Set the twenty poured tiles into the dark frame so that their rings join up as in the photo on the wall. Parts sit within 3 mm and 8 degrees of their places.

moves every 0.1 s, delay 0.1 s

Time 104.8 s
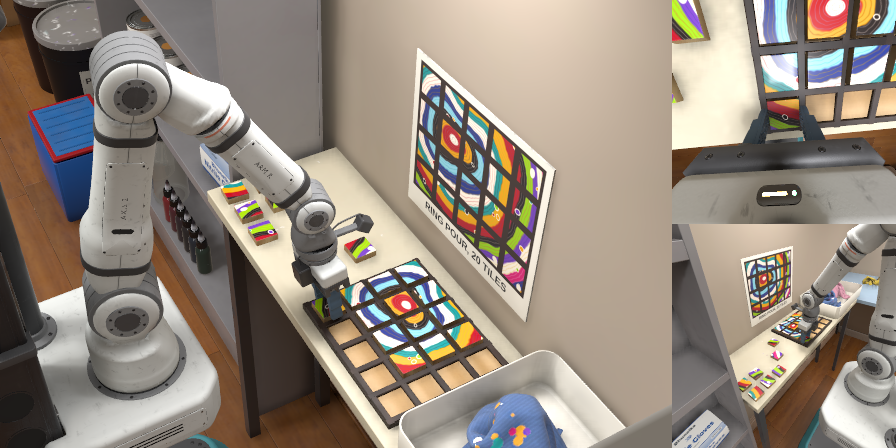C544 R498816530512599500548494412044e433685513

hold
hold
hold
hold
R500495500
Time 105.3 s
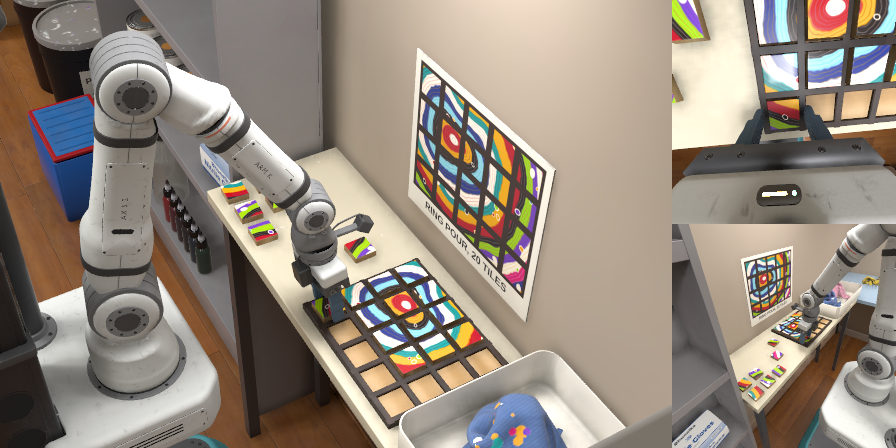C544 R498816530512599500548494412056e433685513

R500489501
R499485504
R497485510
R492486524500501501500
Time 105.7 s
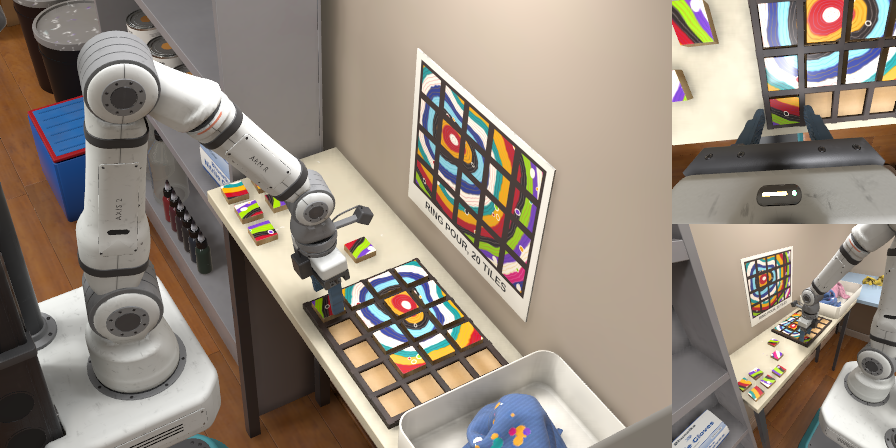C544 R498811531512599500548494412056e430685512

R487488537500501502500
R483492549500501503500
R481496555501501503500
R480498559501501503500
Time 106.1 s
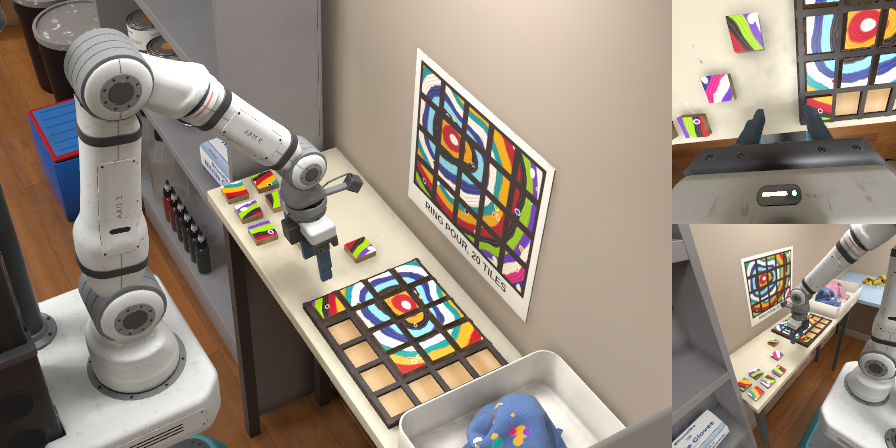C544 R492807548510600500546495412056e426684514

R479499559501501504500
R479500560501501504500
R480501560501501504500
R480503559501501503500
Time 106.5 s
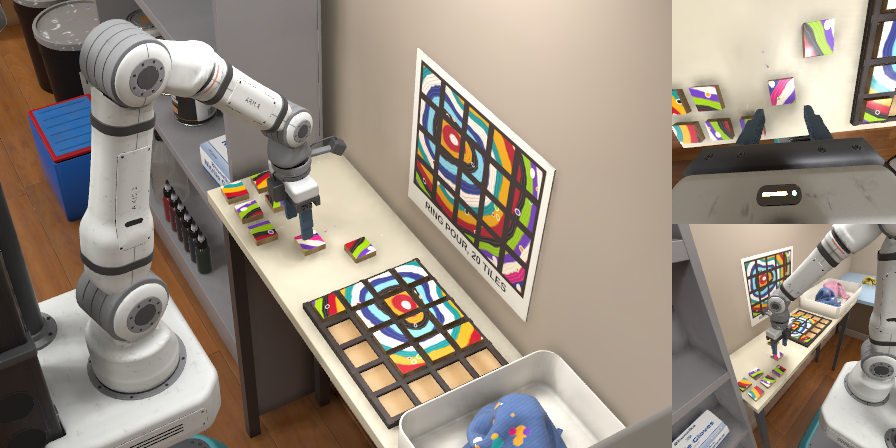C544 R483806574505600500545497411056e430686522

R480505558501501503500
R482508551501501503500
R486510542501501503500
R491509527
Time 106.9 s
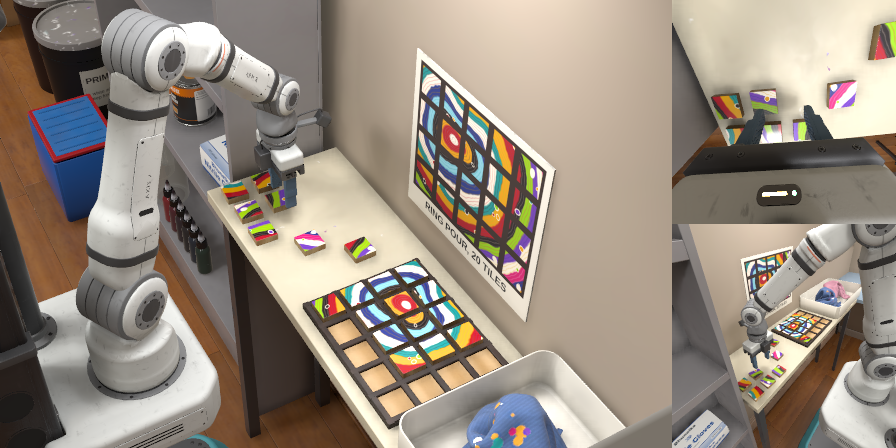C544 R476809597501600499544499410056e435689535

R495507515
hold
hold
hold
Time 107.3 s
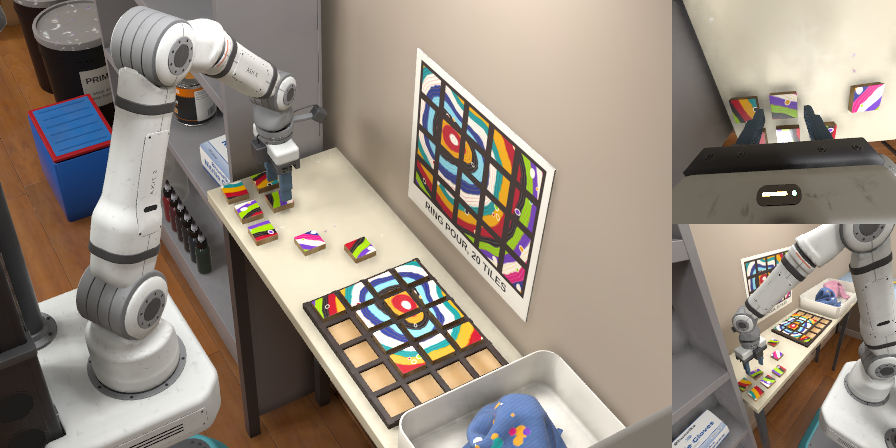C544 R474811603500600500544500410056e437692542

R500500500
hold
R500504500
R500510500
R500514500500501501500
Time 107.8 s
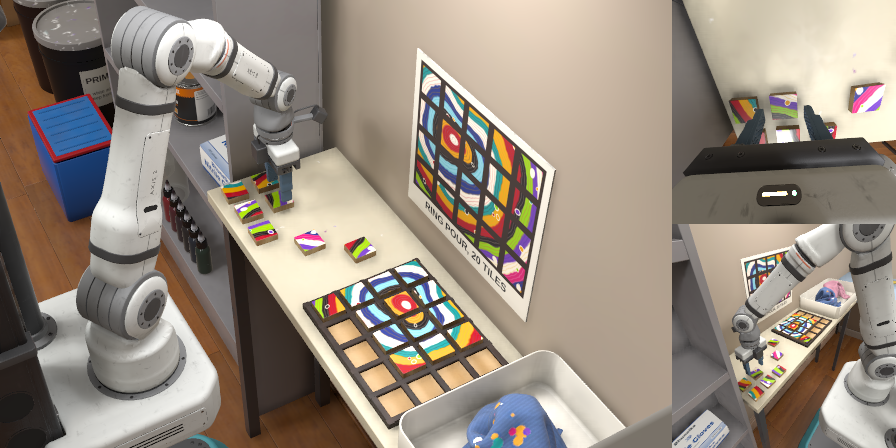C544 R474812603500600500544500410056e437692542

R500514500
R499511500500500500500
R499507500
R500504500
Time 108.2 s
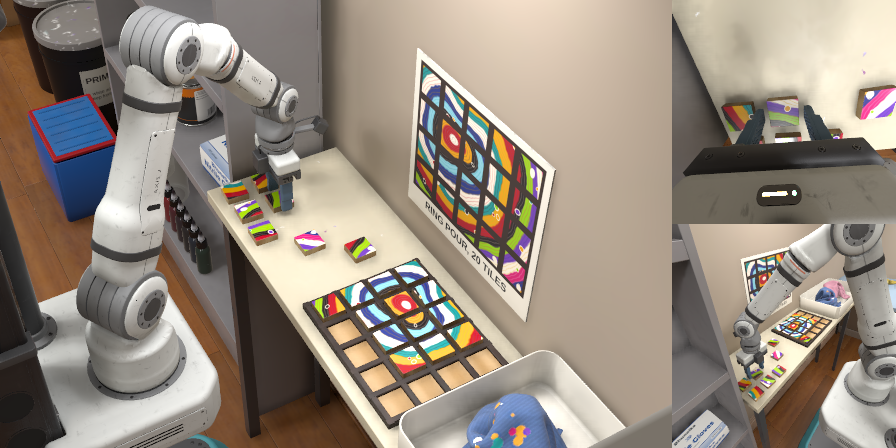C544 R474818603500600500543500410056e439694545

hold
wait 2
R500499500500500500479
hold
R500500500
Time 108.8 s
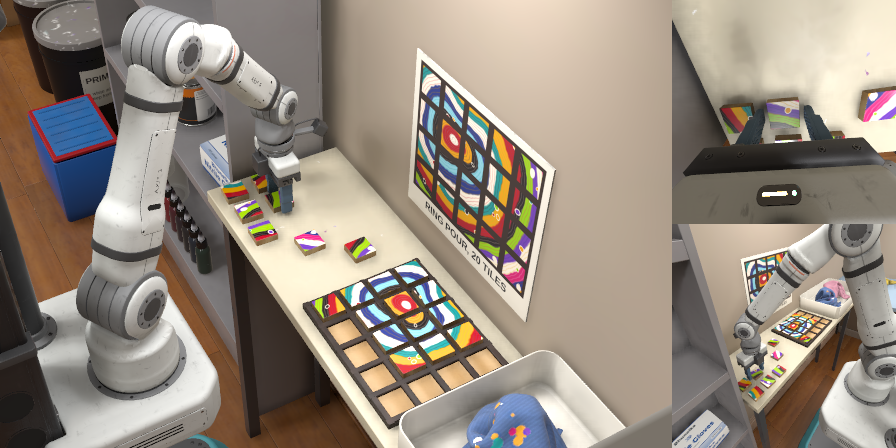C544 R474819603500600500543500410056e439694546

hold
hold
hold
R500496500
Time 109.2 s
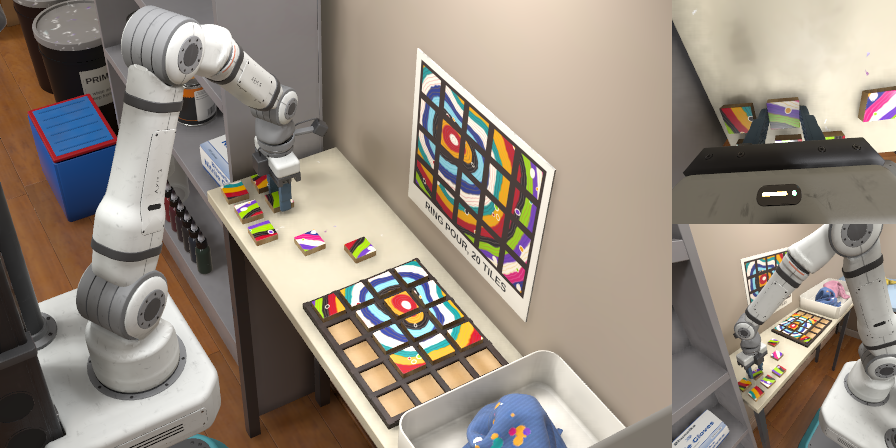C544 R474819603500600500543500410043e439694546

R500489500
R501483498500501500490
R503481494500503500500
R509482484500506500500
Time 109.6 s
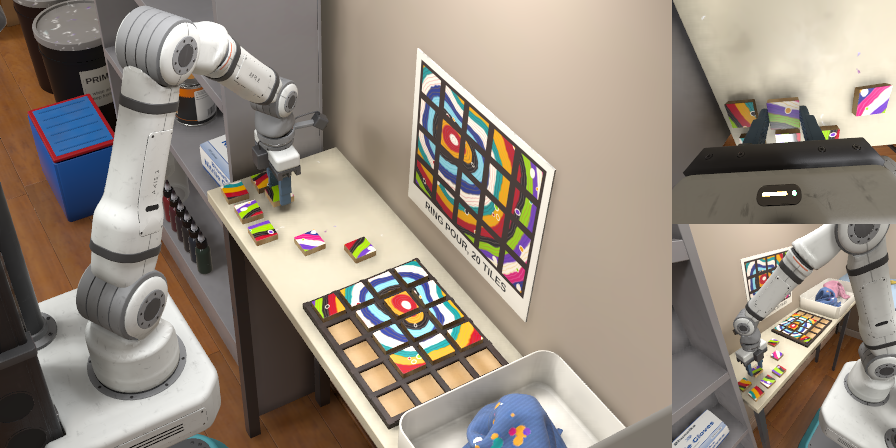C544 R475813602500600500541500409043e437692542

R516483471500511500500
R523487459500515500500
R527492451500518500500
R529497447499520500500
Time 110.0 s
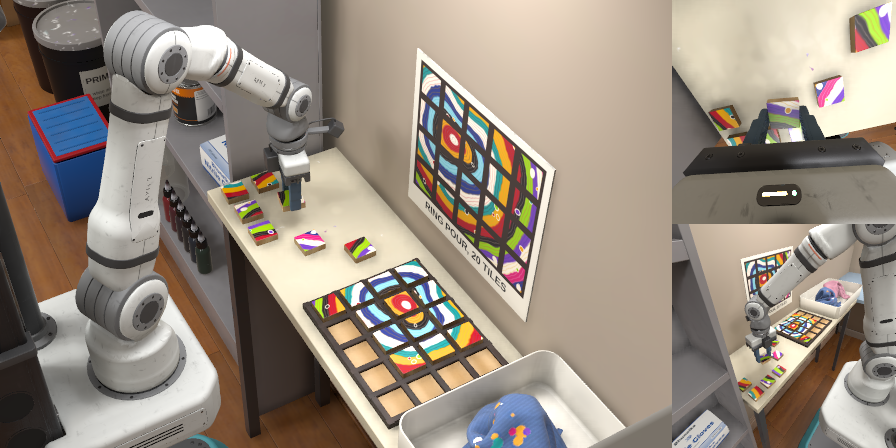C544 R482807588500600501525501403043e436689533

R530499445499521500500
R531500444499521500500
R531500444499521499500
R531500445499521499500
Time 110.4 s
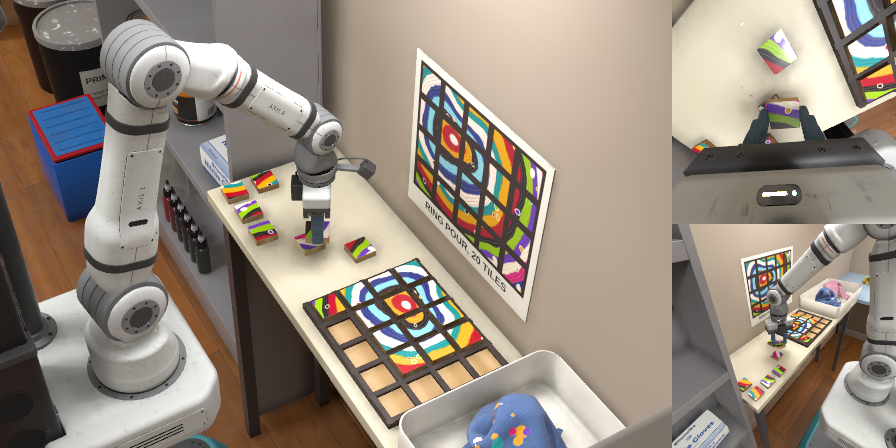C544 R495807564499600501494501400043e437687524

R531500445499521500500
R531501445499521500500
R531501445498521500500
R531500445498521499500
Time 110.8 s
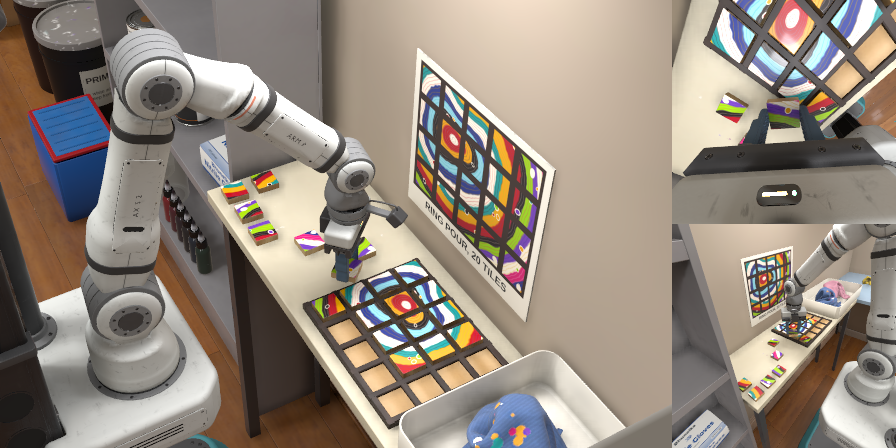C544 R509807538499600501460501408043e441687516

R531500444499521499500
R531500444499521500500
R531500445499521500500
R531502445499521500500
